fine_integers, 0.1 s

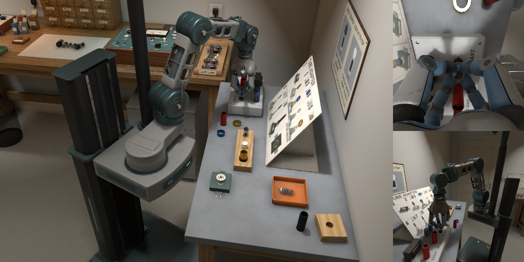R 162 546 106, 0 0 -100, -93 37 0, 14, tips 0 -17 156, 16 0 156, 0 16 156, -16 0 156. Base. Camera 738 -708 942, -43 66 -61, 84 54 -1
16243,54639,10561,17655,-25974,33,1393,0,-1664,15608,1627,0,15635,0,1629,15611,-1646,0,15636,0,0,0

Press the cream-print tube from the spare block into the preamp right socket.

16307,54580,10455,17653,-25984,31,15,0,-479,15018,-473,-200,14435,0,-177,14610,454,-200,14337,25,0,0
